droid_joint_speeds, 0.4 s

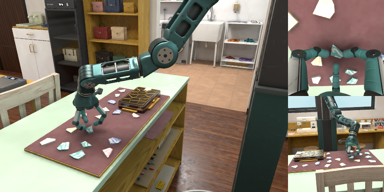R joints -32 26 55 -39 -67 -105, 506 193 35, 0 -1 -100, -86 52 0, 39, tips 0 -28 137, 24 14 136, -24 14 137. Torso joints 779. Base. Camera -40 799 506, 40 -83 -40, -90 -44 0

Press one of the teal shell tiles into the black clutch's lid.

[0.00, 0.00, 0.00, 0.00, 0.01, 0.00, 0.74, 0.000, 0.000, 0.000, 0.000, 0.000, 0.000, 0.000, 0.000, 0.000, 0.000, 0.000, 0.000, 0.000]
